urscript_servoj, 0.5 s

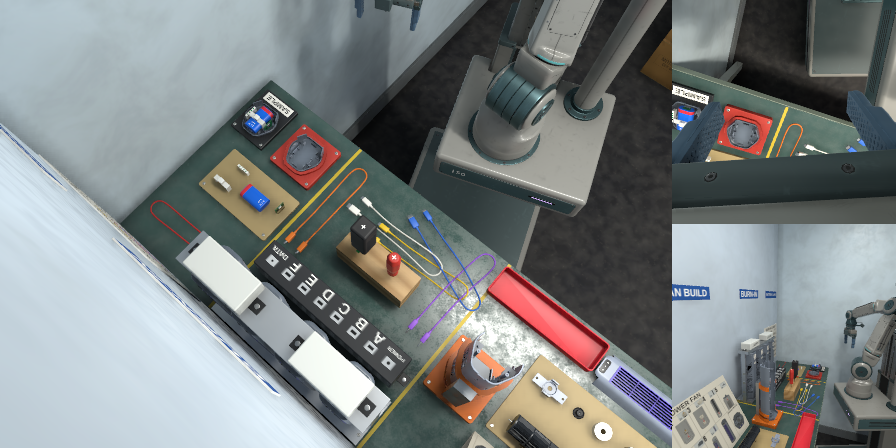R joints 24 -23 -57 122 -23 71 -76, 11 -313 323, -3 -3 -100, -7 100 -3, 105. Torso joints 464. Camera 804 -52 1351, -30 -17 -94, -37 93 -5
servoj([0.4137, -0.4080, -1.0019, 2.1351, -0.3999, 1.2392, -1.3188])
rq_move(12)
set_torso([0.464])

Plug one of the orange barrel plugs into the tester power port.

servoj([0.2437, -0.2555, -1.0468, 2.2118, -0.4762, 0.9580, -1.4328])
rq_move(32)
